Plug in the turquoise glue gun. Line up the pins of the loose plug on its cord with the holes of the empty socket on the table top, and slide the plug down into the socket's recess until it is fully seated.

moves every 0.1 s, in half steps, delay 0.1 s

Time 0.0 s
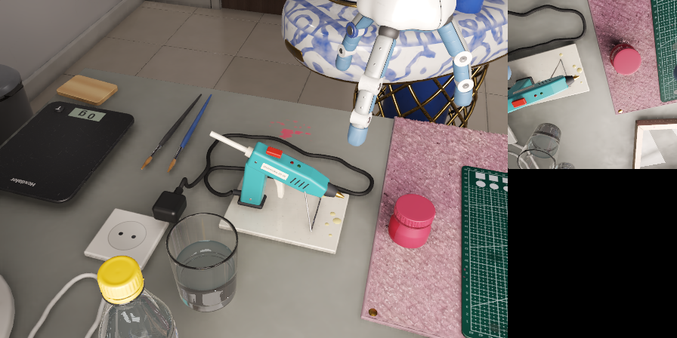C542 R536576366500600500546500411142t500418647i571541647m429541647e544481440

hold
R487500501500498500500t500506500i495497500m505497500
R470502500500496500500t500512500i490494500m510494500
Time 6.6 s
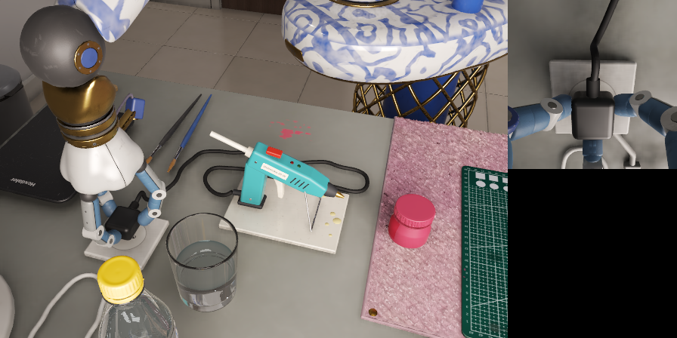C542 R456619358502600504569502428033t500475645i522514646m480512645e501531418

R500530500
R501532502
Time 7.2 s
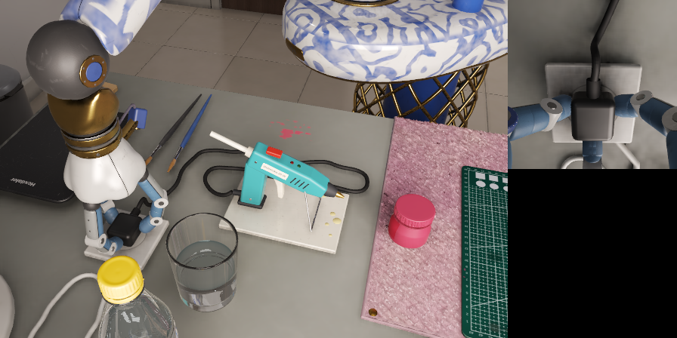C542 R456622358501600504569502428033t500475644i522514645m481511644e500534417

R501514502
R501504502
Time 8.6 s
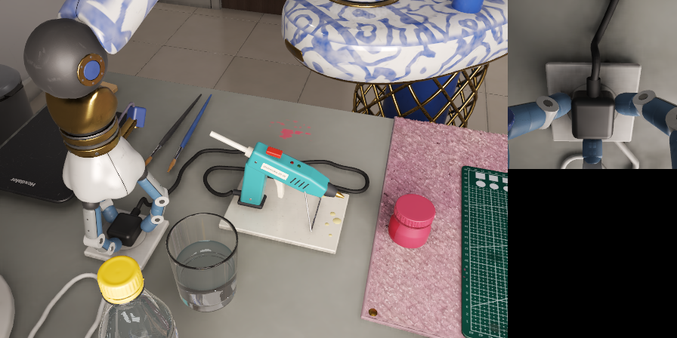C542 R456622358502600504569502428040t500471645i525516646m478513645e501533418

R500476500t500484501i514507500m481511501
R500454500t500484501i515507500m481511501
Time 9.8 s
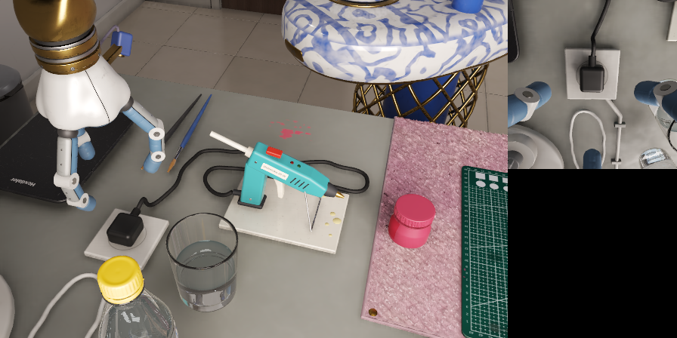C542 R456597358502600504569502428080t500453646i542524647m459524647e503522421

hold
hold
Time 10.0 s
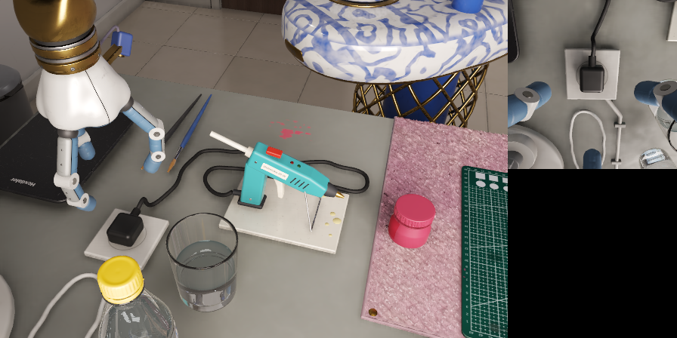C542 R456597358502600504569502428080t500453646i542524647m459524647e503522420

hold
hold
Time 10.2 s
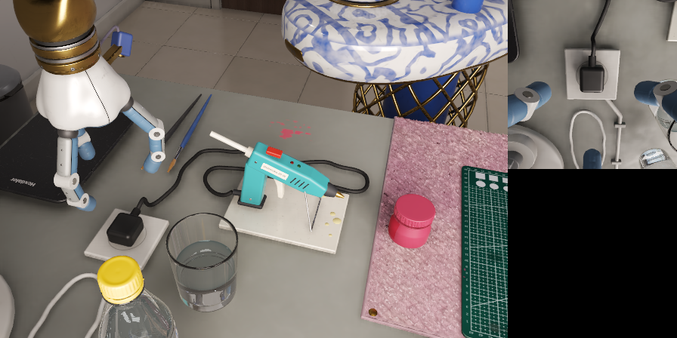C542 R456597358502600504569502428080t500453646i542524647m459524647e503522420

R500498500
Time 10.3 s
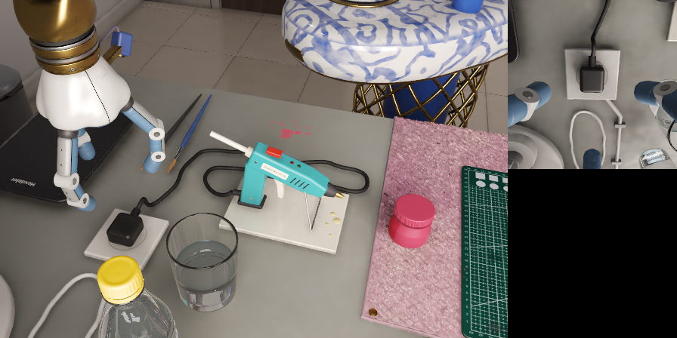C542 R456597358502600504569502428080t500453646i542524647m459524647e503522420

done
